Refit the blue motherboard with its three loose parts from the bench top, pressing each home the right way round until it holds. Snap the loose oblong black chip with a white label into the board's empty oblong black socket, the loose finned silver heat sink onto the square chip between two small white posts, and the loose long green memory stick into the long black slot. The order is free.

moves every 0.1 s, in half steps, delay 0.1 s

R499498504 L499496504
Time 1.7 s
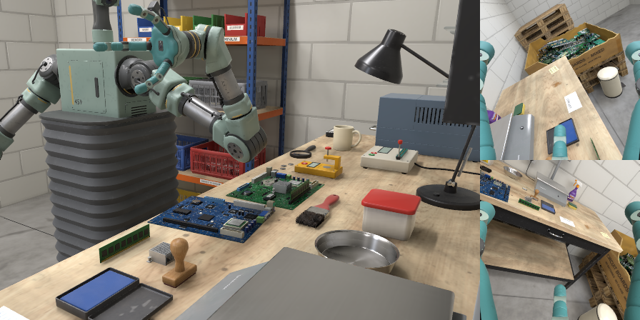C515 R310529519575507434434501425142t500418647i571541647m429541647e279584592 L443500452437507422422495562142t500582647i571459647m429459647e503558518

hold
hold
hold
R499498502
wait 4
L501498503501500498500t500499500i499500500m501501500
L508502498515496496500t500491500i492505500m508505500
L517506492528494490500t500488500i490506500m510506500
L524508490541490486500t500489500i490506500m510505500
L525510488543488486500t500492500i491505500m509505500
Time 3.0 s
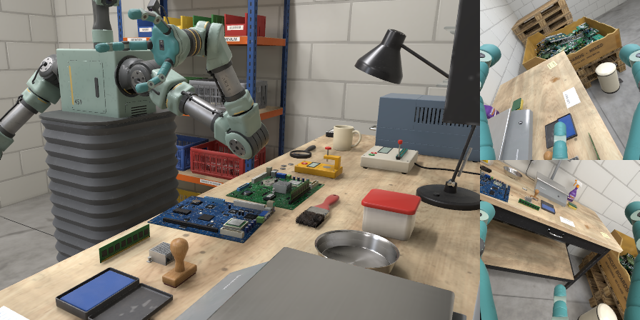C515 R310529519575507434434501425142t500418647i571541647m429541647e279584592 L445501451439514422421492561131t500574647i564463647m436463647e505554518

L525510488543484486500t500494500i490506500m510505500
L523512487542482485500t500495500i490505500m510506500
L523512487542482485500t500495500i490505500m509506500
L523514487542480485500t500493500i490506500m510506500
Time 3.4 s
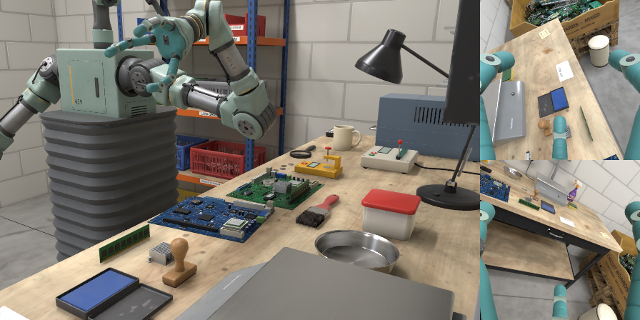C515 R310529519575507434434501425142t500418647i571541647m429541647e279584592 L449504449447539424415485551107t500564647i552470647m448470647e510540517

L525514488540478483500t500492500i490506500m510506500
L525516488538476482500t500492500i490506498m510506498
L525516488537474481500t500492500i490506493m510506493
L523518487536472483500t500491500i490506489m510506489
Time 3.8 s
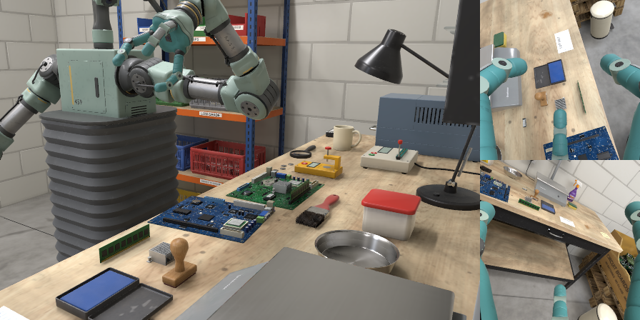C515 R310529519575507434434501425142t500418647i571541647m429541647e279584592 L453507446459559430409483538086t500556647i542476647m458476647e511527514

L524520485536470483500t500492499i490506488m511506488
L527522485533470483500t500489493i490506492m510505492
L528524483530468484500t500488489i492505496m508504496
L530526484527464485500t500487488i497502499m503502499
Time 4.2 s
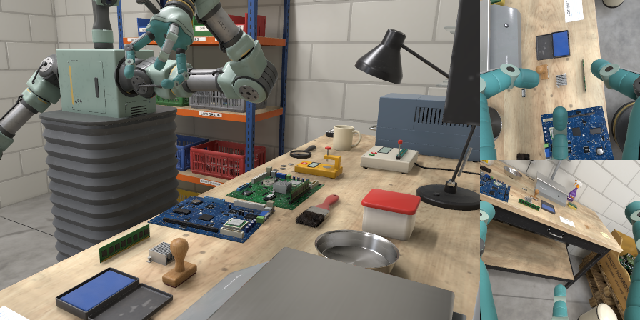C515 R310529519575507434434501425142t500418647i571541647m429541647e279584592 L459512443479578441402487516054t500544645i527485634m473485634e509516510

L531528482526462486500t500488492i498501500m503502500
L534530482523460487500t500491496
L535534480518458491500t500496501i499501500m501501500
L538540480514456493500t500499501i489506494m510506494
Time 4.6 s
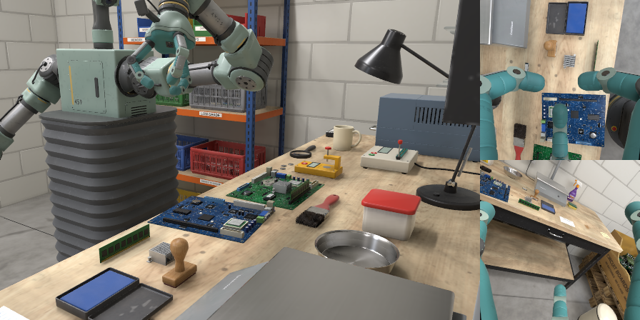C515 R310529519575507434434501425142t500418647i571541647m429541647e279584592 L465518440498588452400494493037t500528633i523487633m478487633e506509507

L541544479508454498500t500506501i499500500m500500499
L543546478502452504500t500496498i499501500m501500500
L546548478496454509500t500497499i505497503m495497503
L545548480493454514500t500496499
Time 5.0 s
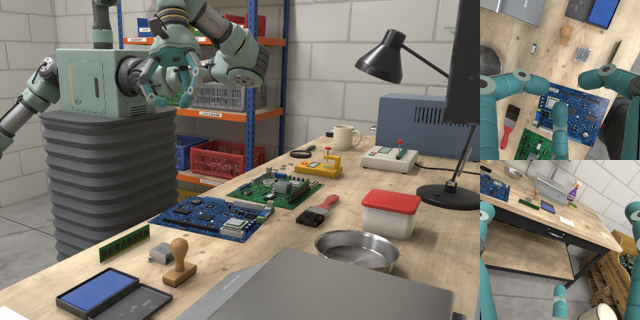C515 R310529519575507434434501425142t500418647i571541647m429541647e279584592 L472526435512591460406497466032t500529634i519489631m481489631e505508506

L545548480492456516500m498499501
L542548480492456516500
L542550480492456516500
L541552479492456516500
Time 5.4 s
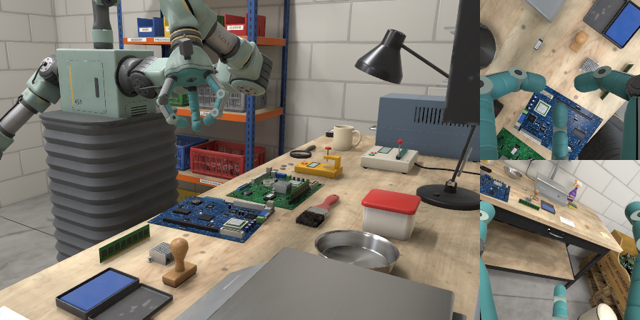C515 R310529519575507434434501425142t500418647i571541647m429541647e279584592 L480535431515590460419488443034t500525633i522487633m479488633e506513507

L541552479492456516500
L539552481492456516500
L541552482492456516500
L538552482492456516500
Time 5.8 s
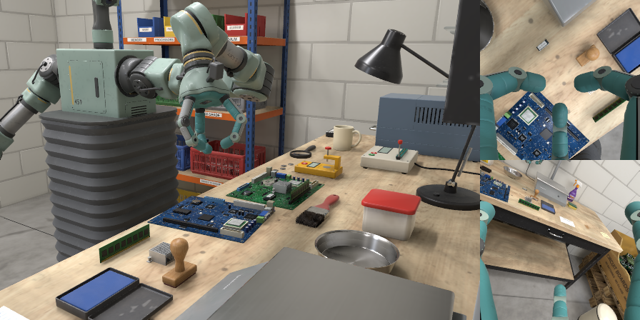C515 R310529519575507434434501425142t500418647i571541647m429541647e279584592 L488545427516590460439478424034t500525633i522487633m479488633e508518509

L538552482493456517500
L537554481495456518500
L537554481497456519500
L536554483499456519500
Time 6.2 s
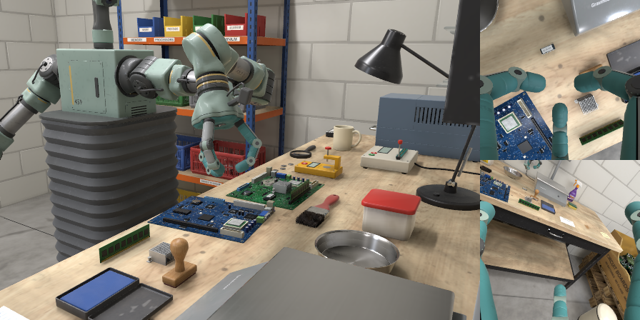C515 R310529519575507434434501425142t500418647i571541647m429541647e279584592 L494554423518591461463470412034t500525633i522487633m479488633e508520510

L534552485503456521500
L532552485505456521500
L529552486508456520500
L526552486508458520500
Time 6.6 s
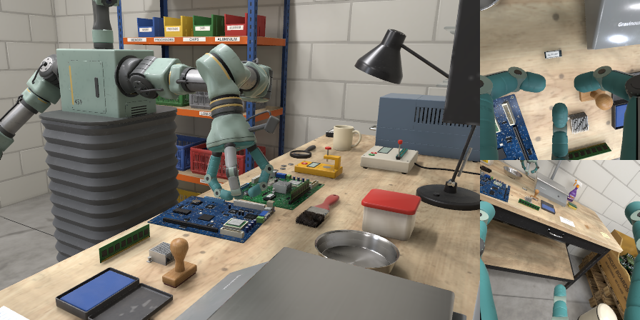C515 R310529519575507434434501425142t500418647i571541647m429541647e279584592 L500565420516593467492468406034t500525633i522487633m479488633e507518508

L525554488511458519500
L524554490513460521500
L521554490514460519500
L517554492515460517500e435484435
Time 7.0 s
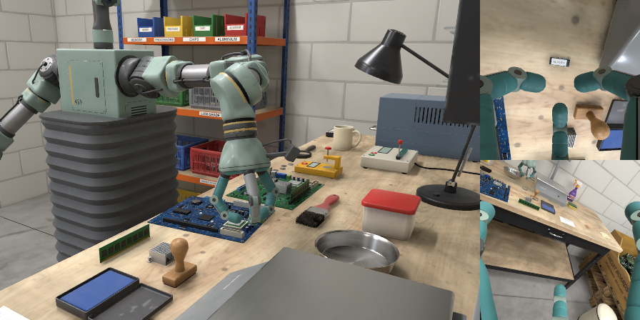C515 R310529519575507434434501425142t500418647i571541647m429541647e279584592 L505575417512597477519476405034t500525633i522487633m479488633e501512501

L511544495513466513500e439496440
L503534499511474509500e447502450
L496532507511480509500e447504453
L498524506509482508500e437496450
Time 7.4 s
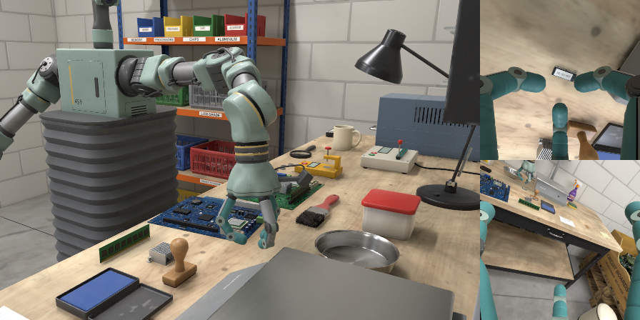C515 R310529519575507434434501425142t500418647i571541647m429541647e279584592 L507584416507599488541486410034t500525633i522487633m479488633e492511492

L502510501504486505500e446494459
L502496497
hold
hold
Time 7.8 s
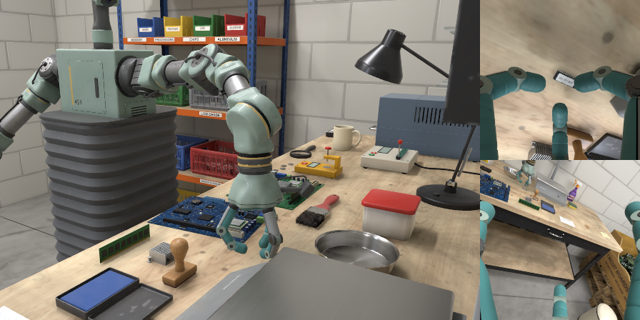C515 R310529519575507434434501425142t500418647i571541647m429541647e278585592 L507587416504600492549491413034t500525633i522487633m479488633e484510486

hold
hold
hold
L496496507
L494494508
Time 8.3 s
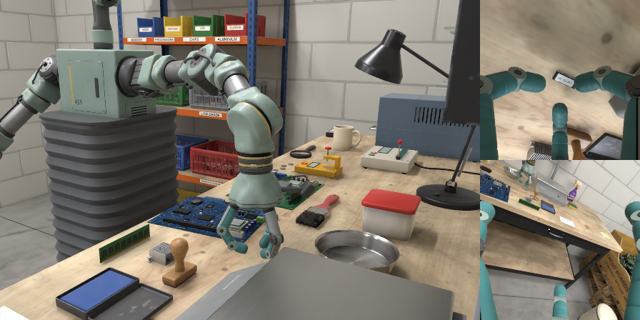C515 R310529519575507434434501425142t500418647i571541647m429541647e278585592 L508587416504600492549491413034t500525633i522487633m479488633e484510485

L496492509
hold
hold
hold
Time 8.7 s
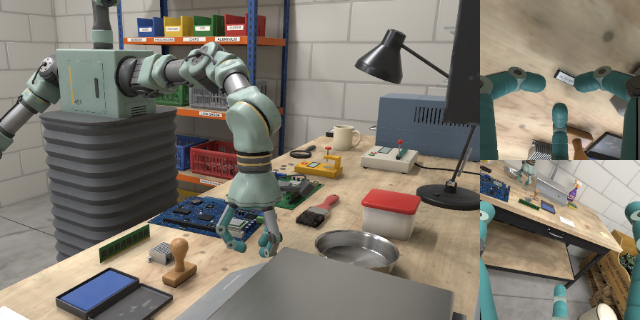C515 R310529519575507434434501425142t500418647i571541647m429541647e278585592 L507587416504600492549491413034t500525633i522487633m479488633e485509486

L498498503
L498512503
L497520501498500499500e475506483
L499516502e473502482
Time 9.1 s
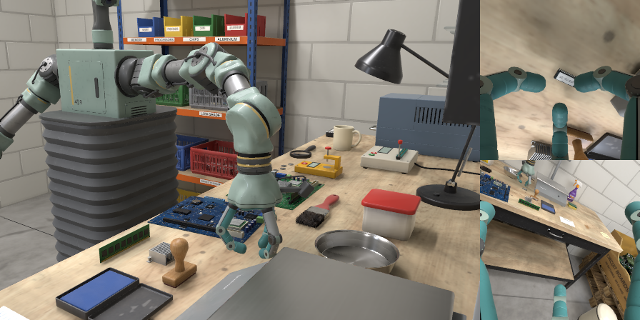C515 R310529519575507434434501425142t500418647i571541647m429541647e279585592 L507588416504600492549491413034t500525633i522487633m479488633e484509486

Le477496487
hold
hold
hold
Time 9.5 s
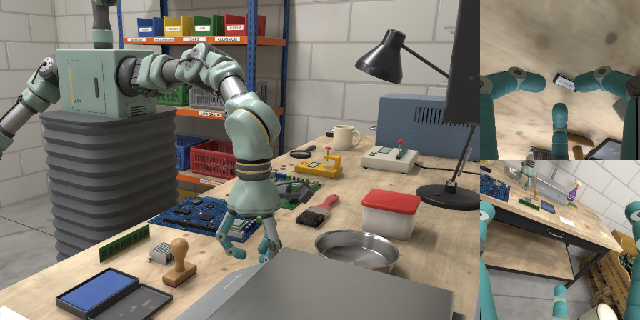C515 R310529519575507434434501425142t500418647i571541647m429541647e279585592 L507590416505600491549490413034t500525633i522487633m479488633e481509484

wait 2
R499500504
R499508504e499510497 L499494504e497506498
R499518504e499520497 Le497510501
R498528503e501532496 Le499514502
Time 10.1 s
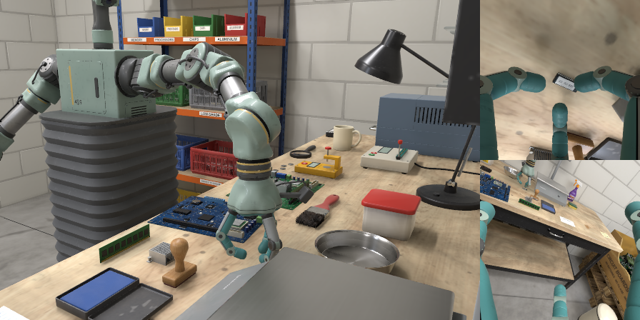C515 R310530519575507434434501425142t500418647i571541647m429541647e279585592 L507590416505600491549490413034t500525633i522487633m479488633e481509484

R499534502e499538494 Le498518503
R499540502e499542497 Le498520503
R501544503e499546497 Le498522503
R499544504e499546497 Le496524502
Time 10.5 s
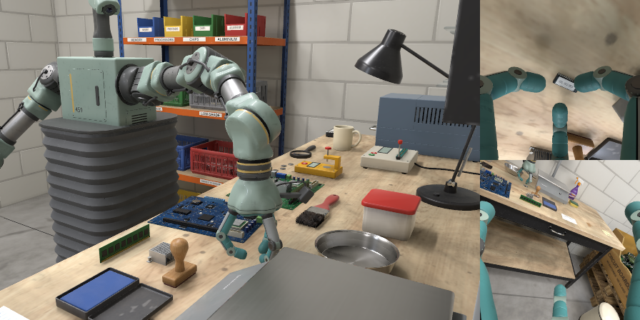C515 R310536519575507434434501425142t500418647i571541647m429541647e279591592 L507590416505599491549490413034t500525633i522487633m479488633e482511485

R499542504e499544497 Le496524502
R499536504e498540496 Le494524501
R498528503e498532496 L498496503e494520501
R499520502e499522497 Le493518500
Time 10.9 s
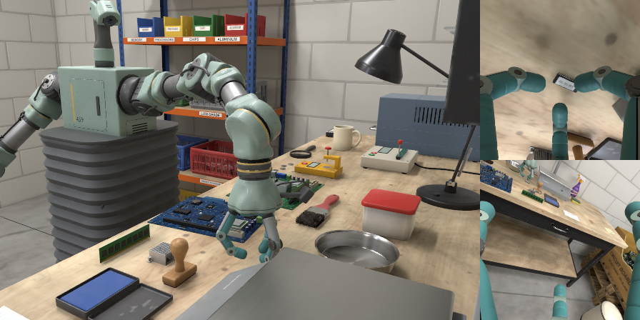C515 R310544519575507434434501425142t500418647i571541647m429541647e279599592 L507590416505600491549490413034t500525633i522487633m479488633e482515486

R499510502e499512497
hold
R499500504
hold
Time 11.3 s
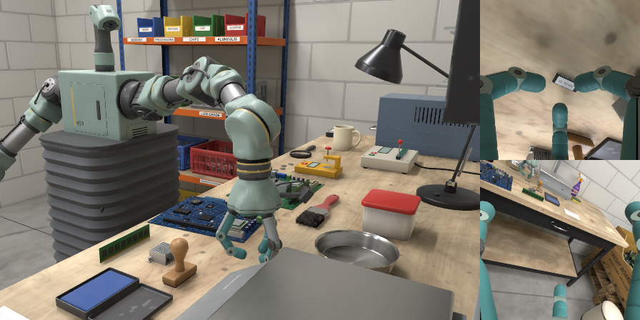C515 R310546519575507434434501425142t500418647i571541647m429541647e279602592 L507590415505600491549490413034t500525633i522487633m479488633e482516486

hold
hold
L498512503
L499524502
L499534502502500501500
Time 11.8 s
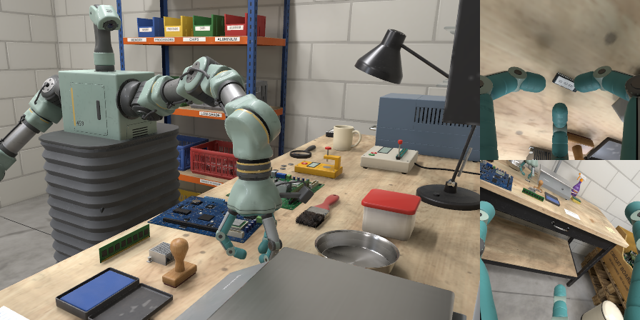C515 R310546519575507434434501425142t500418647i571541647m429541647e279602592 L507590415505600491549490413034t500525633i522487633m479488633e482517486

L499532502
L499524502
L499516504
hold
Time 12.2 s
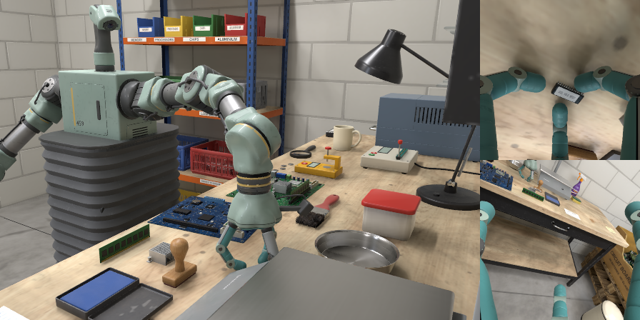C515 R310546519575507434434501425142t500418647i571541647m429541647e279602592 L507596415504600492549491413034t500525633i522487632m479488632e481521484

hold
hold
L501502503t500495500i497501501m503501501
L501498503t500494500i491505501m509504501
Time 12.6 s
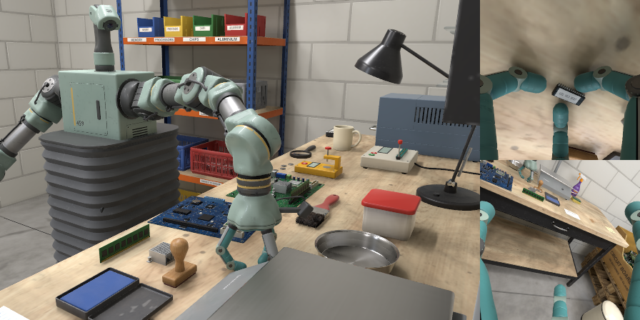C515 R310546519575507434434501425142t500418647i571541647m429541647e279602592 L507597415504600492549491413033t500525633i522488632m479489632e481522484

hold
Lt500496500i496502501m504502501
L499498504t500497500i498501501m502501501
Lt500499499m500500501
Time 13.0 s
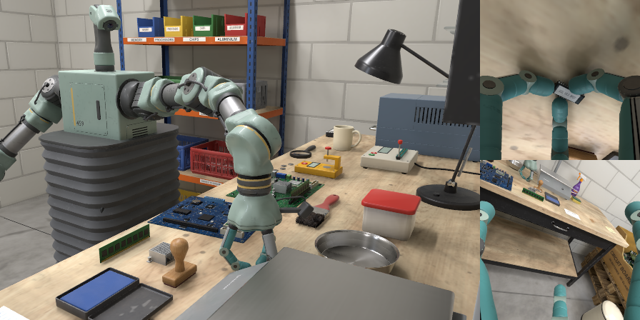C515 R310546519575507434434501425142t500418647i571541647m429541647e279602592 L507597415504600492549491413017t500519633i514492632m486492632e480522484

Li497501498m503502498
Lt500498497i495503496m505503496
Lt500496497i493504495m507504495
Lt500496498i496502498m505504497
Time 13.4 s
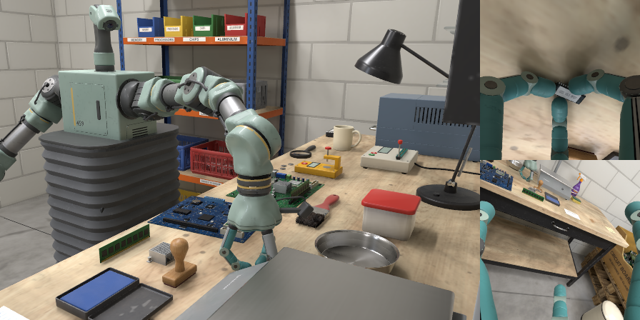C515 R310546519575507434434501425142t500418647i571541647m429541647e279602592 L507597415504600492549491413015t500519632i512494631m488492631e480522484

Lt500497498i499500500m503504498
Li501499501
Lm502505498
L496484507498502499500
